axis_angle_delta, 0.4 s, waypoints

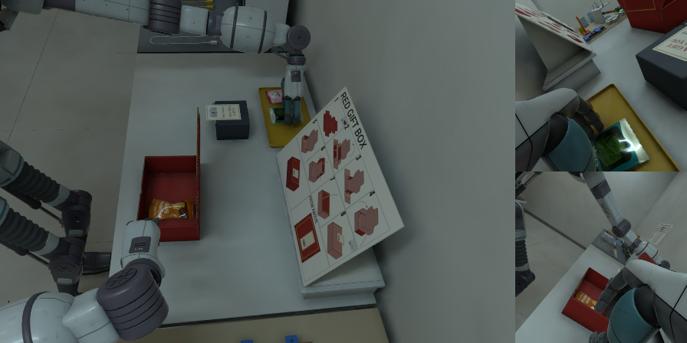R 426 -383 195, 0 26 -97, 4 97 26, 32, tips 21 32 153, 30 84 154, 6 84 154. L 867 235 27, 0 0 -100, 1 100 0, 76, tips 21 -9 153, 30 -106 154, 6 -106 154. Base. Camera 552 -776 953, 14 62 -77, 99 -13 8

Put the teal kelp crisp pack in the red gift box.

right position: 0.1 0.0 0.0; rotation: -0.61 0.77 0.20 0.3; thumb: 0.0 0.0 0.0; index: 0.0 -0.1 0.0
left position: 0.0 0.0 -0.2; rotation: 0.71 -0.67 -0.22 0.1; gripper: 7.0; thumb: 0.0 -0.6 0.0; index: 0.0 0.4 0.0; middle: 0.0 0.3 0.0
base: -0.1 0.0 0.0
